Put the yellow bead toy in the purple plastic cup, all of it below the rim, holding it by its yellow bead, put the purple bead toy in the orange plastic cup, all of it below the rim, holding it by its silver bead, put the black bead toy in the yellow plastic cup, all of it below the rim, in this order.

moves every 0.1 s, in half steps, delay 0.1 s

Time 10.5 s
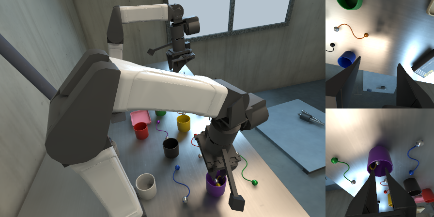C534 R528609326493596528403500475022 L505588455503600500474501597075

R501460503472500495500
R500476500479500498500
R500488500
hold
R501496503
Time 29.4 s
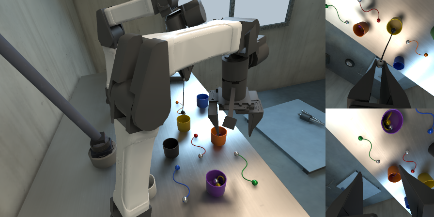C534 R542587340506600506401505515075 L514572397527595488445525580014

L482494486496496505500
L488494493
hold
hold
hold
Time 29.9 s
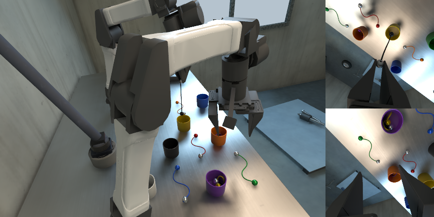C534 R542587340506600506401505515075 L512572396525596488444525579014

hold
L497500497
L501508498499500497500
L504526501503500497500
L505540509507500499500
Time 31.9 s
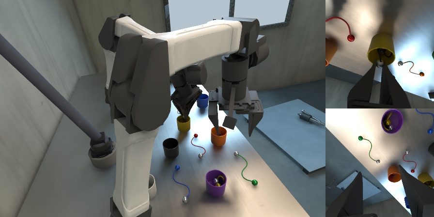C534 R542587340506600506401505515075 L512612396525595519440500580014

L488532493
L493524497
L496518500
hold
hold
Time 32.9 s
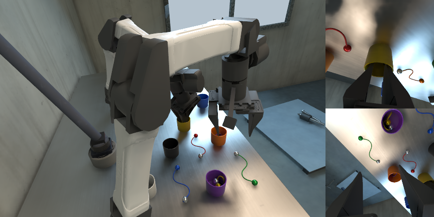C534 R542587340506600506401505515075 L510616395525595520441499580022

L499506502
L504488501501498498500
L507468503499500497500
L508454501495500502500
L508446501490500509500
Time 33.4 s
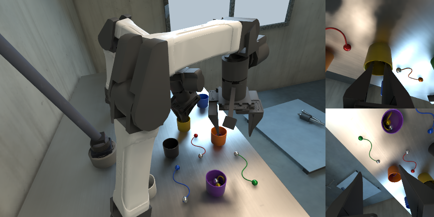C534 R542587340506600506401505515075 L510613396523595520440498580022

L508438501484498517500
L506440500482498523500
L503456499485500522500
L500478500489500517500
L498492499
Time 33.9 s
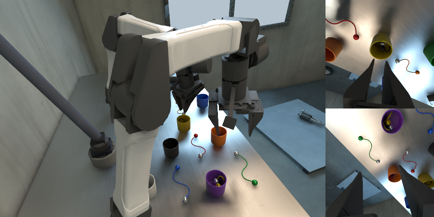C534 R542587340506600506401505515075 L511602396510599509440499580022

hold
hold
hold
L497482503498502499540
L486462507494500498540
L473438513493500495540
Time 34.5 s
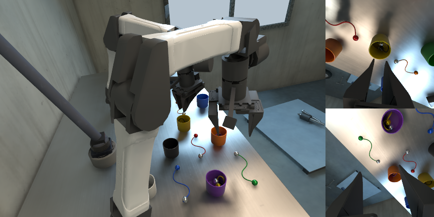C534 R542587340506600506401505515075 L510600396508599508440499580037

L465418516491500494527
L462416519493502495500
L467426519493502495500
L478448513
L486468507
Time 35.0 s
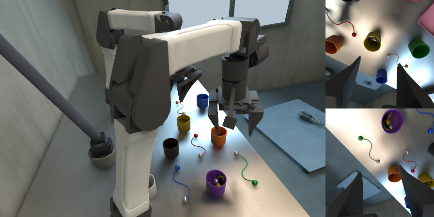C534 R542587340506600506401505515075 L503586400510599504440503580075

hold
hold
hold
hold
hold
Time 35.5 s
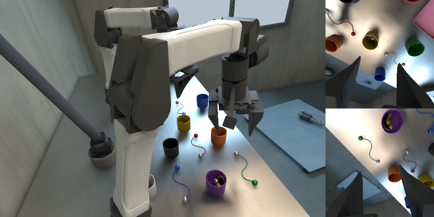C534 R542587340506600506401505515075 L502585400510599504440503580075

hold
hold
hold
hold
hold
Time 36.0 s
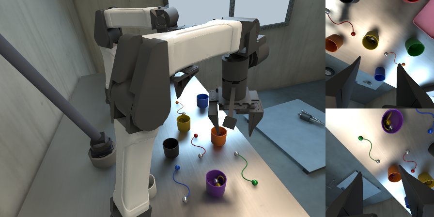C534 R542587340506600506401505515075 L502585400510599504440503580075

done
